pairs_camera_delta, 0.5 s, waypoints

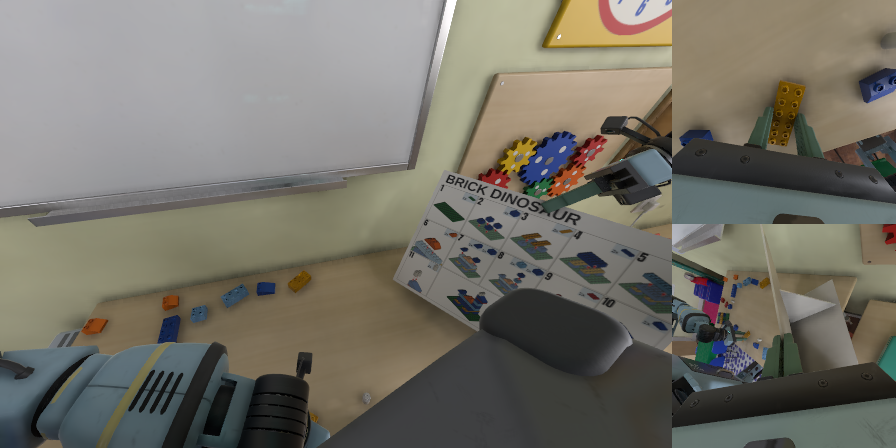R 400 -34 417, -72 46 52, 56 -5 83, 3. L -67 381 391, 1 77 64, 91 26 -32, 31. Base. Camera 564, 0 -76 -65

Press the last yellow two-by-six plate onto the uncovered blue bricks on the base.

R: position x=+0 y=+0 z=-1 rotation rx=-0.2 ry=-0.2 rz=+0.2 grip=-3 | L: position x=-89 y=-14 z=-37 rotation rx=-0.3 ry=-8.4 rz=-7.2 grip=-31 | base forward=+0 left=+0 turn_left=+0.0
